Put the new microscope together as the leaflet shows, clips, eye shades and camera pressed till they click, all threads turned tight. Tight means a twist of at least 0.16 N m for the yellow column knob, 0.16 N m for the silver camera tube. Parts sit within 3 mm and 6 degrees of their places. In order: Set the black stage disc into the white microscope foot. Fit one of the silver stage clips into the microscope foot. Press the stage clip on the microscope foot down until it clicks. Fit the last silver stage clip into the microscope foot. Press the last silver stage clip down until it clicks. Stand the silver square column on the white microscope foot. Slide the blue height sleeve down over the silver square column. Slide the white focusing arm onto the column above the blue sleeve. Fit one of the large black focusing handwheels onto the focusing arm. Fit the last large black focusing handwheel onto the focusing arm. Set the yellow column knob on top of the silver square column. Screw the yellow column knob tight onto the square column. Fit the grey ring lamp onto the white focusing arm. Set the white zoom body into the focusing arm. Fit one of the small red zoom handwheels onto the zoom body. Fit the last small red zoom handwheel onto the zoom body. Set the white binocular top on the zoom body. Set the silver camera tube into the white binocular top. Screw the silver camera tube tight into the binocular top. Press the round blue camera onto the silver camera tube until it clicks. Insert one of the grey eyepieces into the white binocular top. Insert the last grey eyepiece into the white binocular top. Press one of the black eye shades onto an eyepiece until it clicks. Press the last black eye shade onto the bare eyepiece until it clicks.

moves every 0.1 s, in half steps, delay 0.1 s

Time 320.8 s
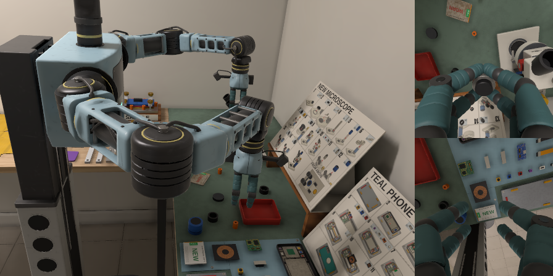C527 R533626424499600500487500401038t519473631i519527631m481527631r481473631e489567362 L538614543503600500501500600000t519505630i519494630m481492630r481509631e472569584

L522464630499412499500
L519470625499426499500
L515480609500442497500
L509502578501462499500
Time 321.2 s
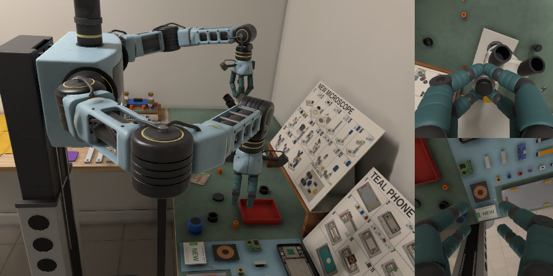C527 R533626424499600500487500401038t519473631i519527631m481527631r481473631e488567362 L542608563503600499454502589000t519505630i519494630m481492630r481509631e468567587

L505522545
L503526520
hold
hold
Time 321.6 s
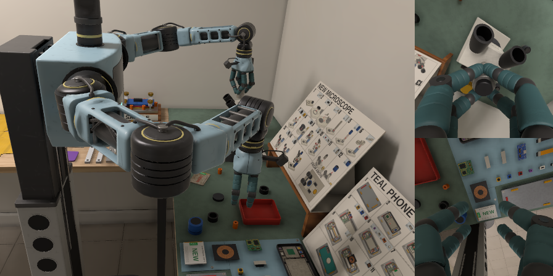C527 R533626425499600500487500401038t519473631i519527631m481527631r481473631e488567362 L543610573503600500440502580000t519505630i519494630m481492630r481509631e467568587

Lt500490496i500516492m500516492r500482491
L496498499t500492497i500513494m500513494r500485493
hold
L497500497
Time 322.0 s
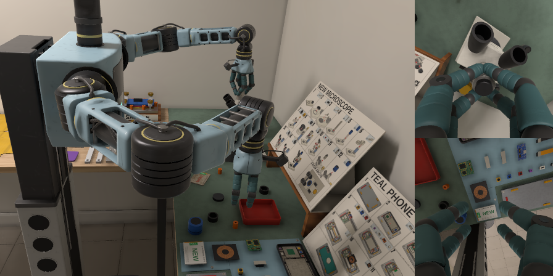C527 R533626424499600500487500401038t519473631i519527631m481527631r481473631e489567362 L543611573503600501440502580000t519505630i519493630m481492630r481509631e466568588

L499506499m500514493
L499510499
L499512499
L499512499
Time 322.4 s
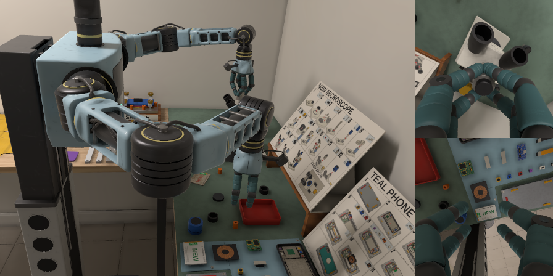C527 R533626424499600500487500401038t519473631i519527631m481527631r481473631e489567362 L543612573504600501440502580000t520505630i519493630m481492630r481509631e466568588

L499512499
L499512499
L499510499499500499500
L499510499
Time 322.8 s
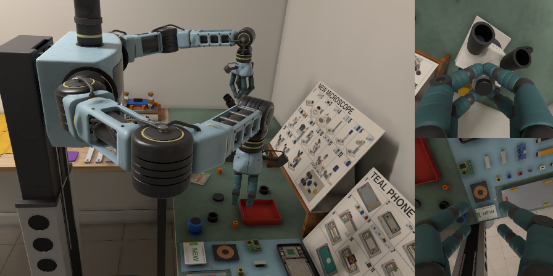C527 R533626425499600500487500401038t519473631i519527631m481527631r481473631e489567362 L543614573503600501440502580000t520505630i519493630m481492630r481509631e466569588

L497510500
L497510500
Le503496500
hold
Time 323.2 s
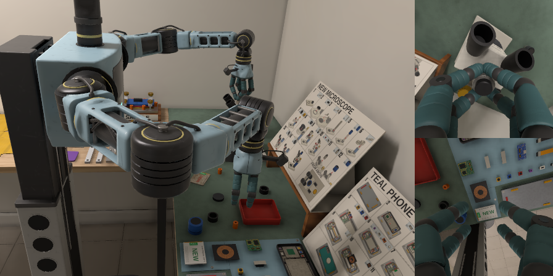C527 R533626425499600500487500401038t519473631i519527631m481527631r481473631e489567362 L543616573504600500440502580000t520505630i519493630m481492630r481509631e466570588

Lt499491495i500516492m500516492r500483491
Lt499490494i500518490m500518490r500480489
Lt499488493i500520489m500520489r500478488
Lt499488494
L499502499501526501500
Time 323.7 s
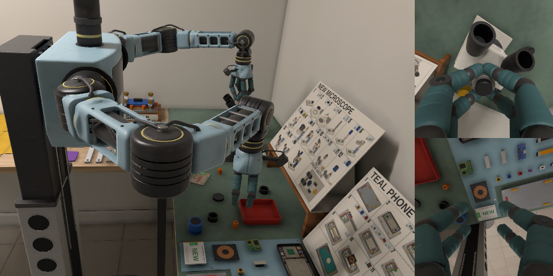C527 R533626424499600500487500401038t519473631i519527631m481527631r481473631e489567362 L543616573504600500440502580000t519505629i519493630m481493630r481508630e466569588

L499502499503568500500
L497502500504606501500
L497502500506628500500
L497502500506636500500
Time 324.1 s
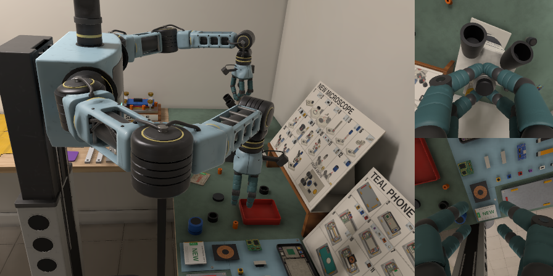C527 R533626424499600500487500401038t519473631i519527631m481527631r481473631e489567362 L544616573504600500464501593000t520504629i519493630m481494629r481507630e466569588

L497500500506638500500
L497500500506640500500
L497500500506640500500
L497502500507640499500
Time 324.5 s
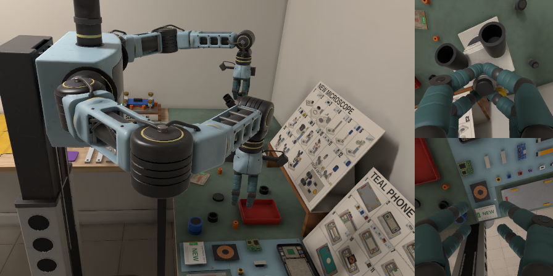C527 R533626424499600500487500401038t519473631i519527631m481527631r481473631e489567362 L543616573503600500537499593000t520504629i519493630m481495629r481507630e466569588

L497502500507638499500
L499502499507638499500e501494501
L499500499506640500500
L499500499506640500500
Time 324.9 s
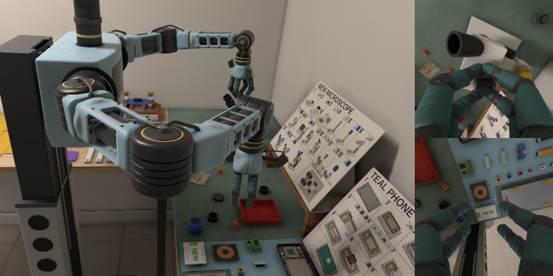C527 R533626424499600500487500401038t519473631i519527631m481527631r481473631e489567362 L543616573504600501591496541000t520504629i519493630m481495629r481507630e466569588

L499502499506640500500
L499502499506638500500
L499502499506638500500
L499502499506638500500
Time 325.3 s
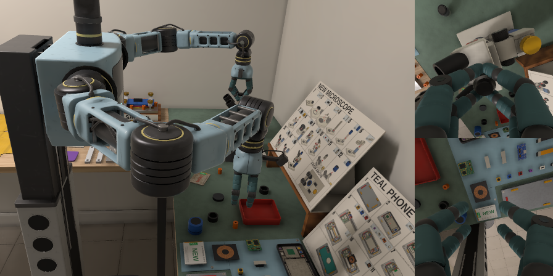C527 R533626425499600500487500401038t519473631i519527631m481527631r481473631e489566362 L543616573504600501594496466000t520504629i519493630m481495629r481507630e466569588

L499502499506640500500
L499502499506640500500
L499500499506640500500
L499500499506638500500
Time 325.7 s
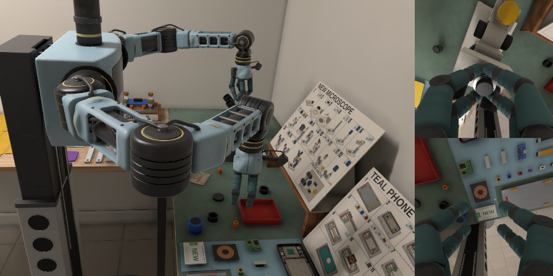C527 R533626425499600500487500401038t519473631i519527631m481527631r481473631e489566362 L543616573505600501544499410000t520504629i519493630m481495629r481507630e466569588

L499500499504638501500
L497502497504638501500
L497502497506640500500e503496500
L497500497506640500500
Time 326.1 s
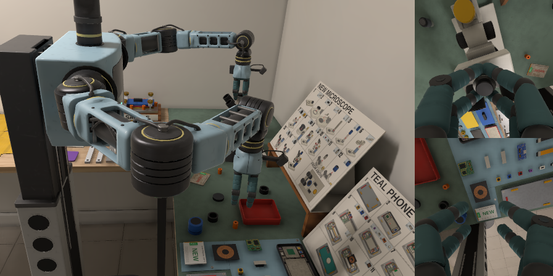C527 R533626425499600500487500401038t519473631i519527631m481527631r481473631e489566362 L543616573504600500469501405000t520504629i519493630m481495629r481507630e466569588

L497500500506640500500
L497500500506640500500
L497500500506638500500
L496500499504612501500
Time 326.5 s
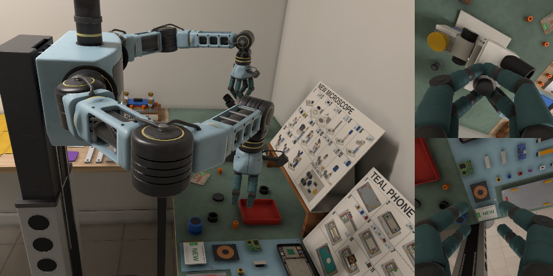C527 R533626424499600500487500401038t519473631i519527631m481527631r481473631e489566362 L544616573504600500412504453000t520504630i519493630m481495629r481507630e466568588

L496500499503570500500
hold
hold
L497500500500504500500
